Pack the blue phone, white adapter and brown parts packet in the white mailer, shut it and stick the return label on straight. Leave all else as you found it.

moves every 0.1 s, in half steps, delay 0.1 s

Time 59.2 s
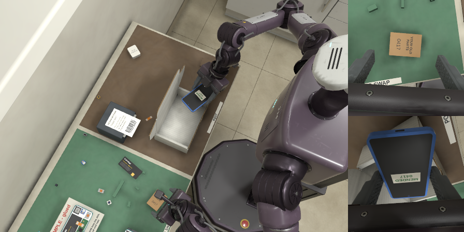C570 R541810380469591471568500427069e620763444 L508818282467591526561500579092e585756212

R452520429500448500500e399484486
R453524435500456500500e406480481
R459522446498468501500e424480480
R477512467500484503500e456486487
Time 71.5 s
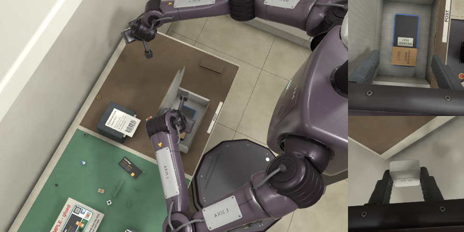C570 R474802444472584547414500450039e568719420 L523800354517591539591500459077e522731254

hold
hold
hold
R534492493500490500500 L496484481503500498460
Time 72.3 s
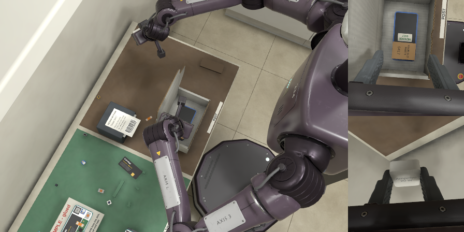C570 R485801442466584543421500439039e580719434 L521794348519588543591500459059e524726245

R602494471499454498500 L451434452531500485500
R600498468499450498500e600462557 L438434478537500483500
R596500463500446500500e597460543 L431438510540500484500
R590502460500446500500e591464531 L437448533534500486500
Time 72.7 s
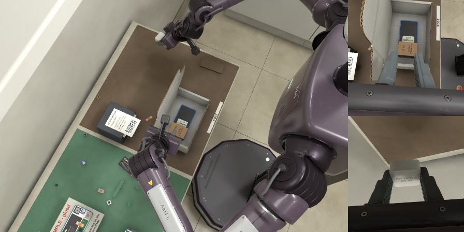C570 R507799436455584530445500417039e604713450 L511780338527574561592500460020e528717231

R582504456500446500500 L455460540522500489500
R574506452498446501500 L472476530511500495500
R569508448498446501500 L491490511
R561508444500446500500
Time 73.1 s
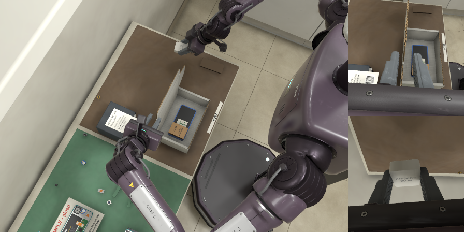C570 R525801427446584509483500401039e622706455 L499772345533559574591500459020e525719237

R554510442500446500500
R546514437500446500500
R538514436500446500500
R529516435500446500500
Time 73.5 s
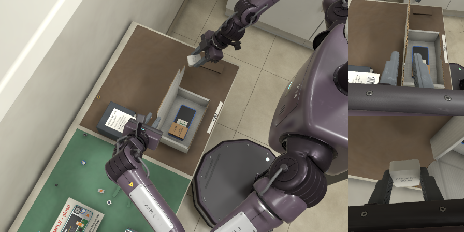C570 R537803414447584487524500403039e630704455 L500772345532559574591500460020e525719237

R520516432500446500500
R511518426500448500500
R500518421500448500500
R488520418502446499500e419524489 L502498499
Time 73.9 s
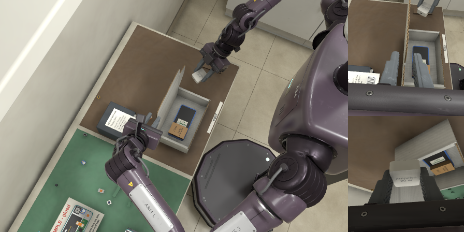C570 R542807399456584467561500421039e625706455 L499772345533559574591500460020e525719237

R476522409502448499500e400526481
R469522409500454500500
R468520417500462500500
R475514441500476500500
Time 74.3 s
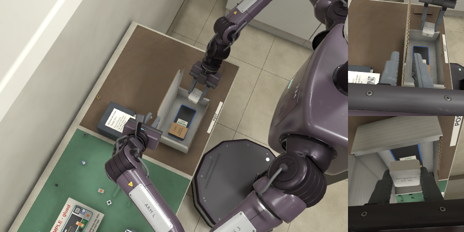C570 R537812379473584453586500450039e606712450 L499772345532559574592500460020e525719237

R491506474
R502500496
hold
hold
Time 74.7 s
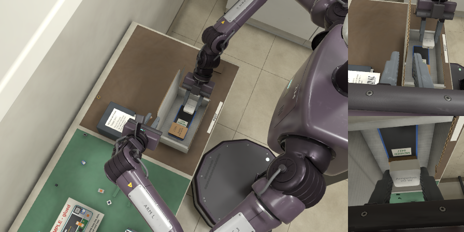C570 R533815372478584450591500459039e598715447 L499772345533559574592500460020e525719237

hold
hold
R498500501 L502500499
hold
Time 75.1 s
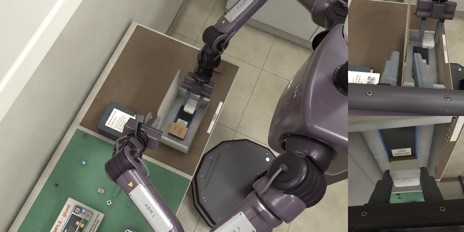C570 R533815372478584450591500459039e598715447 L499772345533559574591500460020e525719237

hold
hold
R497526502500498500500
R492554506
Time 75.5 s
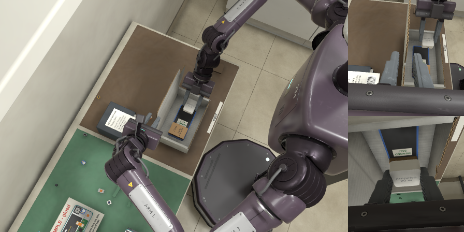C570 R533815372478584450591500459039e598715446 L499772345533559574591500460020e525719237

R493568505
R497568502
R501552502
R503532500
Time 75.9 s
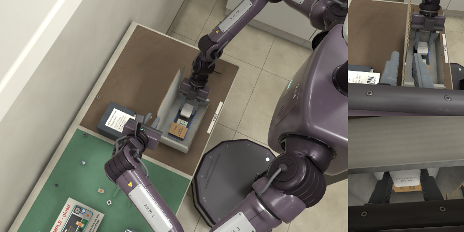C570 R531830373479584450592500460039e594722441 L499772345533559574592500460020e525719237

R503516500
hold
hold
R501498502500500500512
hold
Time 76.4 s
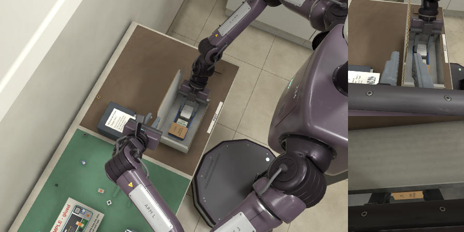C570 R531833373478584450592500460039e593725439 L499772345532559574592500460020e525719237

hold
hold
hold
hold
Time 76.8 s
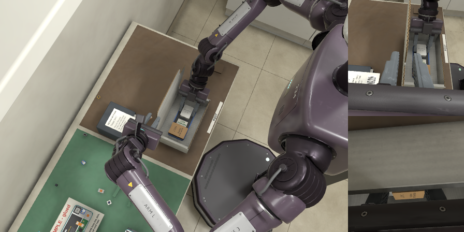C570 R531833373478584450592500460051e593724439 L499772345533559574591500460020e525719237

R503494500
R503466500
R503436500499504498500
R509418506496522488500
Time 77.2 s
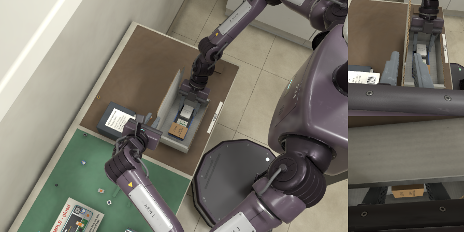C570 R531830373478584450592500460051e594723441 L499772345533559574591500460020e525719237

R520416510490542475500
R526424519486550470500
R527436525485552469500
R525444529485554469500
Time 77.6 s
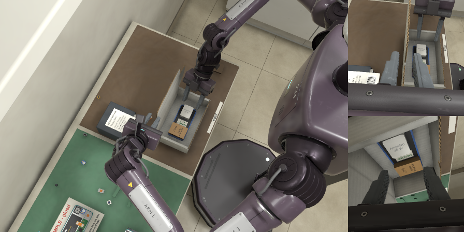C570 R534813375478584451577484438051e602716448 L499772345533559574591500460020e525719237

R522450531487554468500
R518454532487554468500
R512456533485554469500e527474513
R504460534485554469500
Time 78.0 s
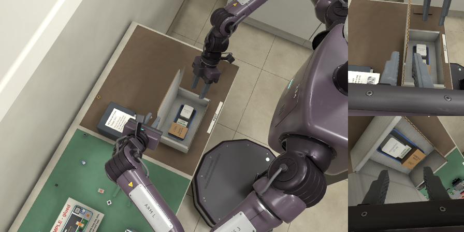C570 R539801382478584451539462416051e612711452 L499772345533559574591500460020e525719237

R498462536487552468500
R494464536487552468500
R488468535485554469500
R486470535485554469500
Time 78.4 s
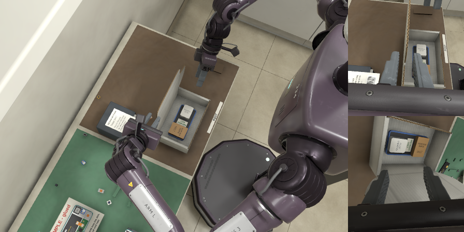C570 R538793390478584451493448415051e617706454 L499772345533559574591500460020e525719237

R483472534487554468500
R482476533487554468500
R480478531488554469500
R481482528488554469500
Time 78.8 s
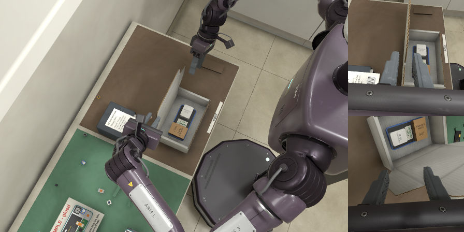C570 R534787398478584451447448433051e617705455 L499772345533559574591500460020e525719237

R483486527485554469500
R485490523485554469500
R487494519488554469500
R489500515488552469500
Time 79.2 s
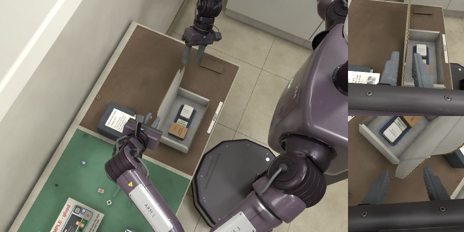C570 R530784404478584451415459468051e616705454 L499772345532559574592500460020e525719237

R491504511486554470500e483504497
R493510507485554469500
R495514506488552469500
R498520504489550471500
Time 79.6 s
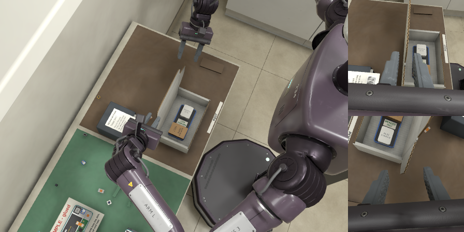C570 R527785407478584451402480510051e614706454 L499772345532559574591500460020e525719237

R498520501490544475500
R500514500492526486500
R502504499
R502498499500502500500
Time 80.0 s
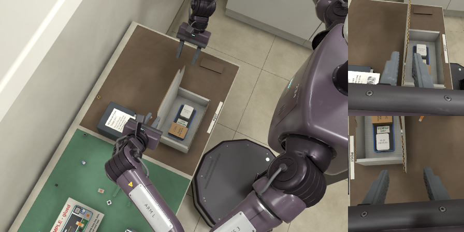C570 R527789408478585451408499540051e613709453 L499772345533559574592500460020e525719237

hold
hold
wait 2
R504500499
hold
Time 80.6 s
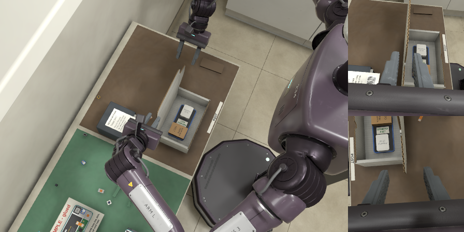C570 R526789408478585451409500540051e613709453 L499772345533559574592500460020e525719237

R503498498
hold
hold
R500510493500500500469 L507508510502500499500
R497522485 L512518523
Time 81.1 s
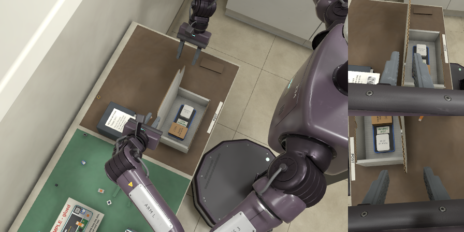C570 R527789408478585451409500540051e613709453 L499772345533559574591500460020e525719237

R493532480 L516524533
R492534479 L517524534
R494530482 L515522528
R498520487 L512516521
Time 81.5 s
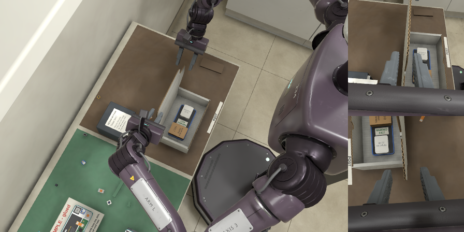C570 R525796404478585451408500540034e610713451 L502777352533558574591500460020e524723241

R500508493 L509508509
R502502496
hold
R502498499
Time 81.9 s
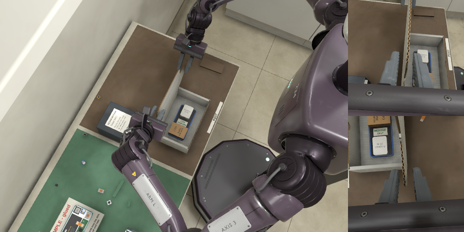C570 R524799402478585451408500540020e609715450 L503779354533559574591500460020e524725243

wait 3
R502498499
hold
hold
R502498499502500499480 L502498499500500500480
hold
L503498500
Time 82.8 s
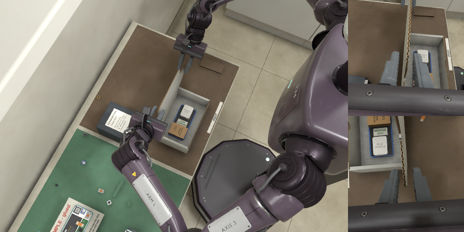C570 R524799402478585452409500540020e609714450 L503779354533559574591500460020e524724243

hold
hold
hold
hold
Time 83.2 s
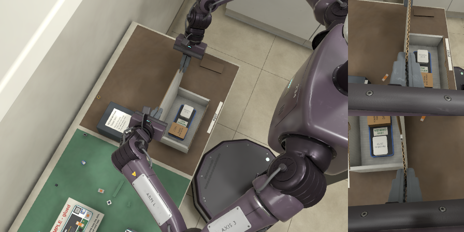C570 R524799402479585452408500540002e608714450 L503779355533559574591500460002e524725243

hold
L503498498503500508500
L507498495510500520500
L511500495515500531500
L514502492519500543500
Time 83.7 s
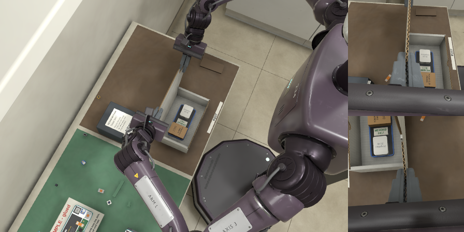C570 R524799402479585452408500540002e608714450 L504779354529558576591507460002e526724240

L516504491522500551500
L516506491523500553500
L514508492524500554500
L514510492524500554500
